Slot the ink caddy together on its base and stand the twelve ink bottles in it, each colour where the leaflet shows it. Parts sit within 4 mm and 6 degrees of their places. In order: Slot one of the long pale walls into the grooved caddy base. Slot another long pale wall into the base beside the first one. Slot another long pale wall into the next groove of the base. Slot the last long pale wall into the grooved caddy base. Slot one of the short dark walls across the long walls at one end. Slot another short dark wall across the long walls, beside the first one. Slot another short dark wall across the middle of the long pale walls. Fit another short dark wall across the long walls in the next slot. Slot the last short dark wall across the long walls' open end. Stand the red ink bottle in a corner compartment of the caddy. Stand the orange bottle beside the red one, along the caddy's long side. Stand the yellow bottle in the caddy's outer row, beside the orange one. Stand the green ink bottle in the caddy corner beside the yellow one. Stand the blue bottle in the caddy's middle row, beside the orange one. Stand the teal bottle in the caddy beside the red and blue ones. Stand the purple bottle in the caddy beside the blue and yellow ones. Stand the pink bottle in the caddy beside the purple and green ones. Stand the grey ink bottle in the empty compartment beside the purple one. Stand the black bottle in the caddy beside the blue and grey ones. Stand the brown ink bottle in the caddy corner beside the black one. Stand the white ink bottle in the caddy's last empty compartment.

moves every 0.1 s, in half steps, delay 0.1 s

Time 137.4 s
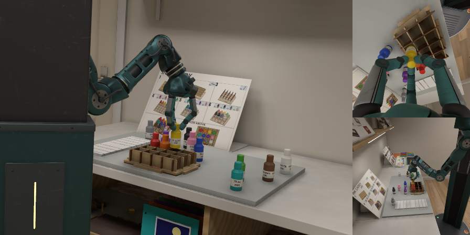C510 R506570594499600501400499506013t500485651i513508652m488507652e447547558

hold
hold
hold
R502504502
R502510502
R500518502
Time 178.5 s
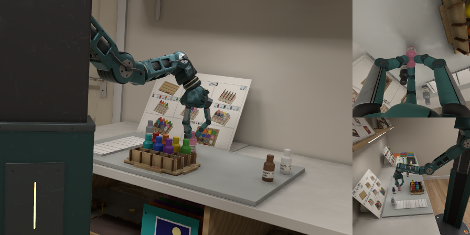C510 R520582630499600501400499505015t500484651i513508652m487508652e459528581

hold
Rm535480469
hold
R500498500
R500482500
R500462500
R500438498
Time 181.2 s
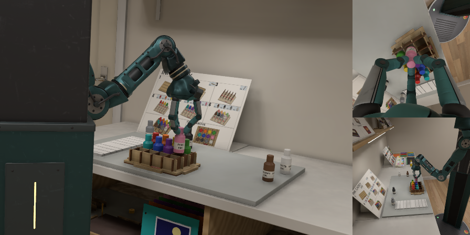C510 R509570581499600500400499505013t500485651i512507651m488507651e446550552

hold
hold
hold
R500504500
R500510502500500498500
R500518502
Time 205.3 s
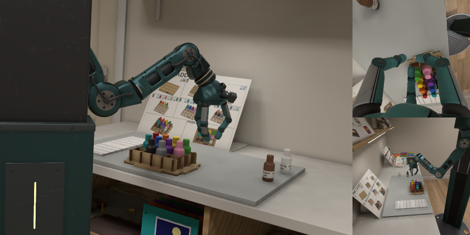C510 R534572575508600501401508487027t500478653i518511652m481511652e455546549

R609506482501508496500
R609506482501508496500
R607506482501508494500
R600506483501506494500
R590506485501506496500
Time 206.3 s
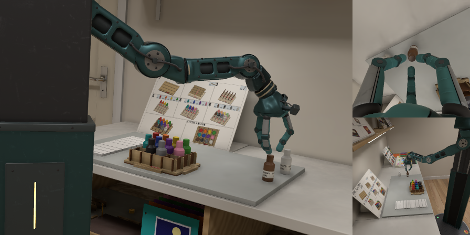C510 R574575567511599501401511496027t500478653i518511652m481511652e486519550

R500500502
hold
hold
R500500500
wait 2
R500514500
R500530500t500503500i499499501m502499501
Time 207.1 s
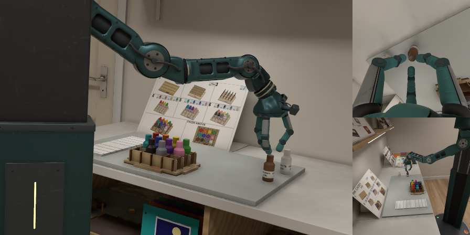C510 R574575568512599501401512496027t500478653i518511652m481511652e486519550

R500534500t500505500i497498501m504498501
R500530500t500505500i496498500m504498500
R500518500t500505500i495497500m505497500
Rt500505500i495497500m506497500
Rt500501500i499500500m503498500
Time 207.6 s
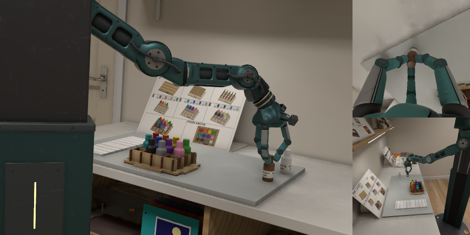C510 R574583568512599501401512496018t500483653i515509653m485509653e487518550

Rt500512493i484491490m516491490
Rt500524485i470483477m529483477
Rt500528481i466480471m534481471
Rt500527483
hold
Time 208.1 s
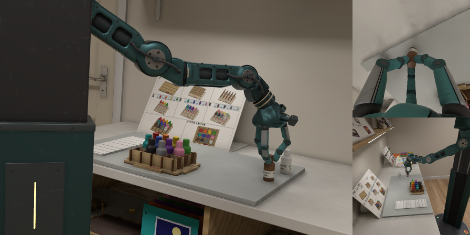C510 R574583568512599501401512496013t500486652i513508652m487507652e487518550

Ri466480471m533481471
Rt500527482i465480470m534481470
R500496500t500528481i465479469m535480469
R500482500t500529481i464479468
R500462500i463479467m536480468
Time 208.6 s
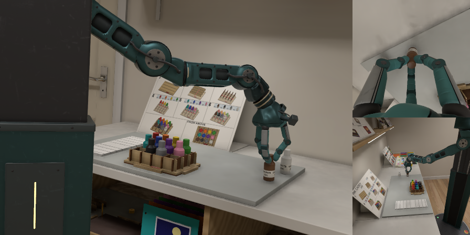C510 R574582568512599501401512496013t500486651i513508652m488507652e487518550

R498438500t500529480i463478466m536479467
R492420499
R469420505
R441432512500496502500
R414456518500494502500
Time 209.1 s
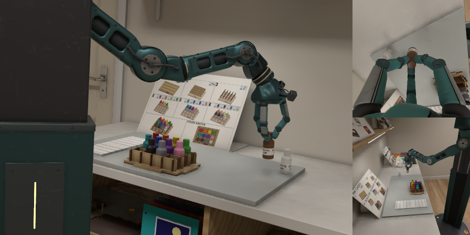C510 R570565568512599502401512496013t500486651i513508652m488507652e484521550

R399476519500494502500
R395490523502494502500
R395492521502494502500
R395492521502494502500
R397492521500492502500
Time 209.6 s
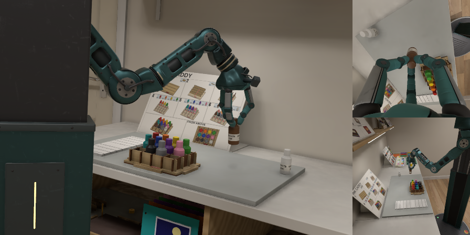C510 R544559574512599503401513491013t500486651i513508652m488507652e469537551

R395492523500492502500
R395490523501494504500
R395490523501494504500
R397492521502494502500
R395492523502494502500
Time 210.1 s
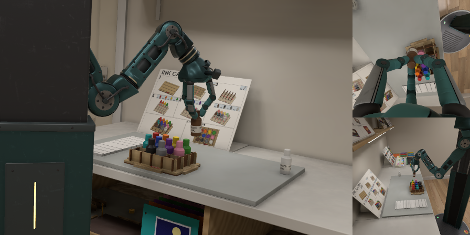C510 R517556580512599505402512485013t500486651i513508652m488507652e453547552

R395492523500494502500
R395490523500492502500
R397494521501492504500
R401510522499494504500
R413530520497494506500
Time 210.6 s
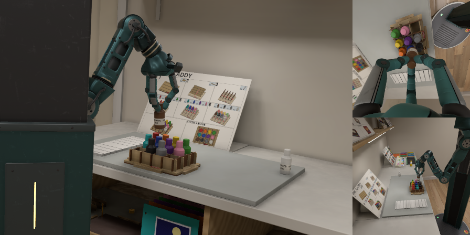C510 R490554585511599507403512479013t500486651i513508652m488507652e439552552

R445554513495496507500
R479570507494498509500
R496564501497500508500
R500544500497500504500t500529481m537480467
R502522500m537480466
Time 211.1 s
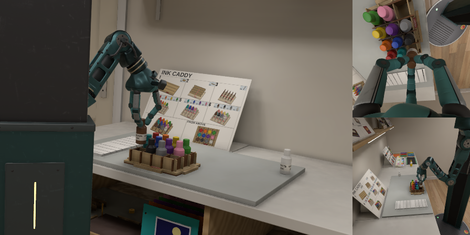C510 R480568588505600503403506476013t500486651i513508652m488507652e428556545

Rm537480466
Rm537480466
Rm537480466
Rm537480466
Ri463478465m537480466
Rm537480466
Rm537480466
Rm537481466
Rm537481466
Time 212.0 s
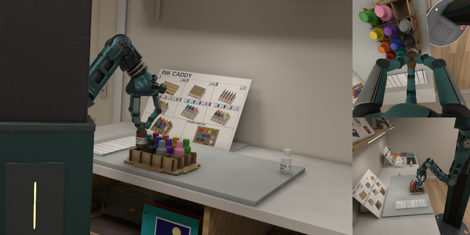C510 R480570588505600503403506476012t500486651i513508652m488507652e427556544

R500500500m537481466
R500506502500500502500m537481466
R500512502m537481466
R500518502m537481466
R500524500t501528481m537481466
R500530500t501528481m537481466
R498534500t501528481m537481466
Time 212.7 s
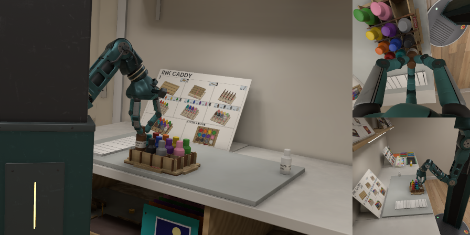C510 R480574588504600502403505476012t500486651i513508652m488507652e426556543

R498530500t501528481m537481466
R500522500t501528481m537481466
R500514500t501528481m537481466
R500508500m537481466
Ri463478465m537481466
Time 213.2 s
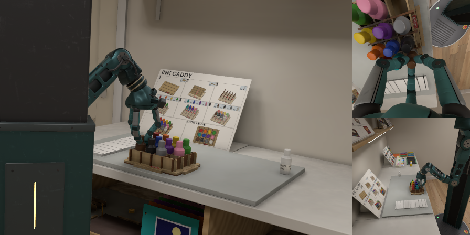C510 R480580588504600502403505476012t500486651i513508652m488507652e423557540

Rm537481466
Rm537481466
Rm537481466
Rt501522487i470482476m530485477
Rt500508496i488493494m512494494
Rt500499500i500500501m499500500
Rt500499500i501501500
Rt500499500i501501500m499501500
Rt500498499i501501499m499501499
Rt500498499i502501499m498501499
Rt500498499
Rt500499500
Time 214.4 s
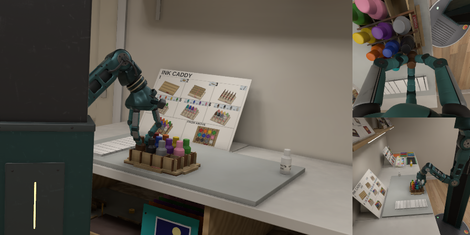C510 R480581588504600502403505476020t500482651i516509652m484509652e423557539

R500498500
Rt500499501m499501501
Ri501500501
R500494500t500498501
R500480500
R500460500t500498501i501501500m499501500
R500440500497500504500
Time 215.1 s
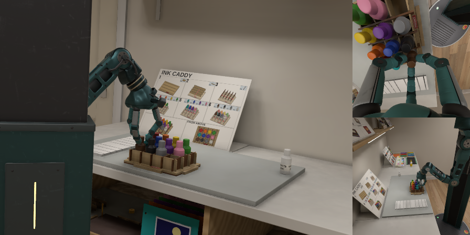C510 R480579588505600503403505476024t500480652i518510653m482510652e423557540

R502428500497500508500
R502436500497500508500
R502454500497500506500
R500476500
R500492500500500502500
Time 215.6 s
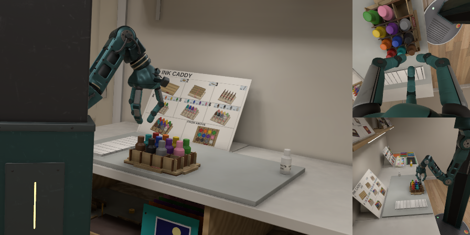C510 R480564588500600501403501476027t500479653i519511652m482511652e432554550

hold
hold
hold
R500500500 B500500495
B500500485
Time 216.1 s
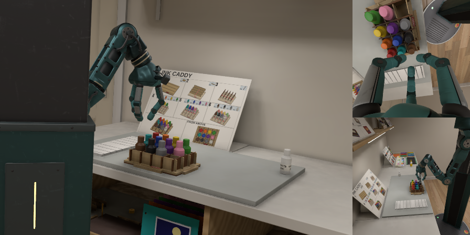C510 R480563588500600501403500476027t500479653i519511652m481511652e433554551

B500500473
B501500462
B500500452
B500500444
R500500498 B500500436
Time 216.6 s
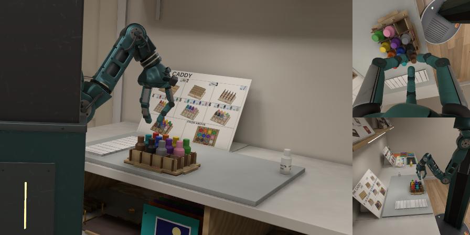C510 R489563581500600501401500488027t500479653i519511652m481511652e437554549

B500500429
B499500425
B499500421
B499500418
R502500500500502500500 B499500418
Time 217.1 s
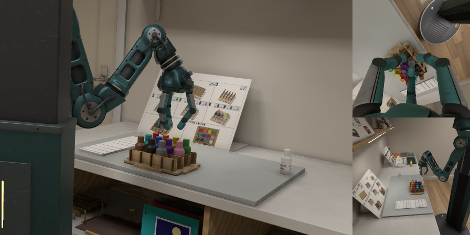C510 R504563560500600501401500515027t500479653i519511652m481511652e446554545

B499500419
R500500500 B499500422
B498500426
B498499432
B499499439
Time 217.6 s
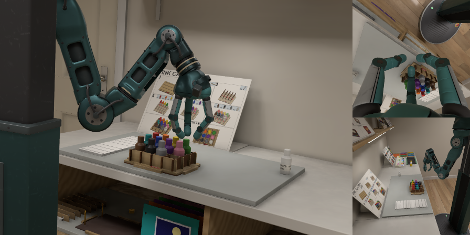C510 R514563535500600501410500543027t500479653i519511652m481511652e454554537

B499499447
R500500502 B499499457
B499499467
B499499478
R500500502500498500500 B499499490
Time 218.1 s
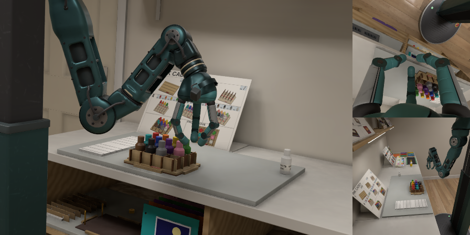C510 R517563520500600501418500558027t500479653i519511652m481511652e458554531

hold
hold
R509492510500498500500 B500500500
R519486519500494498500
R540492537499488496500
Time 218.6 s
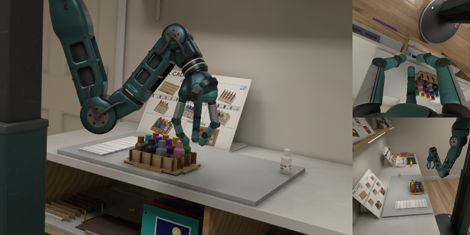C510 R518562520500600501418500557027t500479653i519511652m481511652e459553530

R558504554499482494500
R569512569499480494500
R573514573499478492500
R577514574497476491500
R577514574497476491500
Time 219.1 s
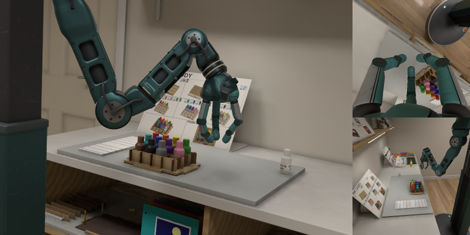C510 R534564535505600500409505542027t500479653i519511652m481511652e466551535

R577512574499478492500
R577512574500478490500
R577512574500476490500
R577514574500476490500
R577514574500476490500
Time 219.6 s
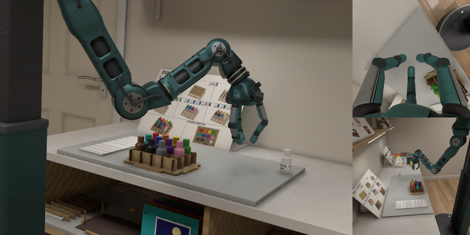C510 R555567555512599499403511522027t500479653i519511652m481511652e475545542

R575514574499478492500
R577512574499478492500
R577512574500476490500
R577512574500476490500
R575512572500476490500
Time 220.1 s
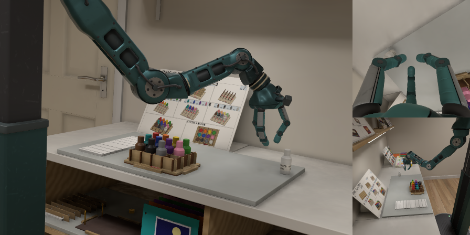C510 R575571574518598501402518501027t500479653i519511652m481511652e486536550

R572512567500478490500
R563512559499482492500
R546512542501486494500
R528512525
R512510510501496496500
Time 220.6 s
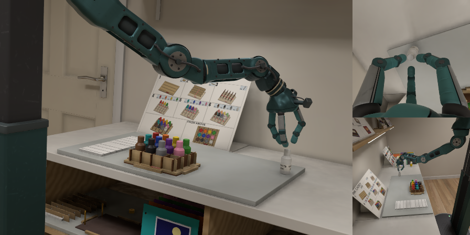C510 R590575589522597503404523485027t500479653i519511652m481511652e499519559

hold
hold
hold
hold
hold
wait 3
